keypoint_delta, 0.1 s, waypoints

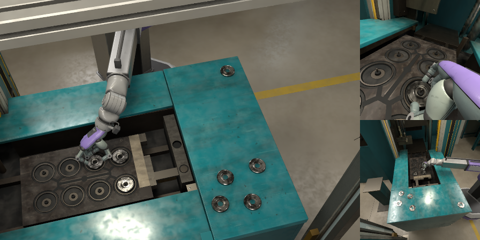R -285 1367 773, 15 89 -42, -96 3 -29, 23, tips 18 18 108, 17 80 106, 7 33 70, -8 29 64, -17 31 57. Base. Camera 1475, 1 82 57, 100 -1 0

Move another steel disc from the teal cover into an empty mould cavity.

R500499502486501496513500503t500505498i500494499m500500501r500500499l501500500 B500500500
